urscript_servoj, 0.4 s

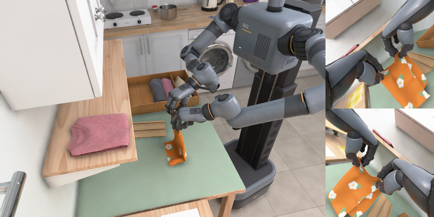R joints 39 25 -62 108 -10 -82 75, 580 34 1041, 39 2 -92, 92 2 39, 0, tips 18 42 121, 25 58 124, 6 58 123, -14 43 56. L joints 69 76 -96 110 -12 -12 103, 605 120 1041, 30 -24 -92, -76 52 -38, 0, tips 17 -41 122, 24 -57 124, 6 -56 123, -14 -43 56. Torso joints 748. Base. Camera 956 689 1699, -34 -69 -64, -88 47 -5
servoj([0.6890, 0.4427, -1.0745, 1.8868, -0.1807, -1.4228, 1.3138]) # right
rq_move(255) # right
set_thumb([0.018, 0.042, 0.121]) # right
set_index([0.025, 0.058, 0.124]) # right
set_middle([0.006, 0.058, 0.123]) # right
set_ring([-0.014, 0.043, 0.056]) # right
servoj([1.2103, 1.3333, -1.6795, 1.9201, -0.2023, -0.2055, 1.7968]) # left
rq_move(255) # left
set_thumb([0.017, -0.041, 0.122]) # left
set_index([0.024, -0.057, 0.124]) # left
set_middle([0.006, -0.056, 0.123]) # left
set_ring([-0.014, -0.043, 0.056]) # left
set_torso([0.748])
set_base([0.000, 0.000, 0.0000])

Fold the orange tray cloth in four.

servoj([0.6186, 0.4459, -1.1807, 1.8828, -0.3362, -1.3985, 1.4256]) # right
set_thumb([0.019, 0.050, 0.118]) # right
set_index([0.024, 0.052, 0.122]) # right
set_middle([0.006, 0.054, 0.121]) # right
set_ring([-0.013, 0.043, 0.057]) # right
servoj([0.8406, 1.3302, -1.3937, 1.9258, -0.4601, -0.2090, 1.8556]) # left
set_thumb([0.018, -0.051, 0.118]) # left
set_index([0.024, -0.051, 0.122]) # left
set_middle([0.006, -0.052, 0.122]) # left
set_ring([-0.013, -0.043, 0.056]) # left
set_torso([0.749])
set_base([0.000, 0.000, -0.0001])
